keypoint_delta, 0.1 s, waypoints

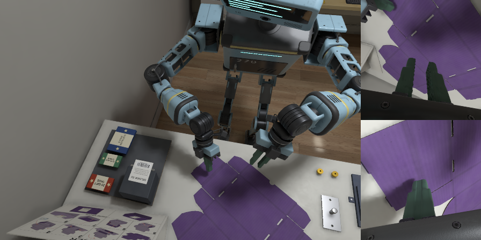R 47 946 387, 12 87 -48, 60 -45 -66, 0. L 201 791 339, -38 90 -22, 91 31 -29, 19. Base. Camera 1812, -6 83 55, 100 7 0

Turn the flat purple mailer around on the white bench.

R500499500500500500500500500 L512573430467484494502494484 B500501500
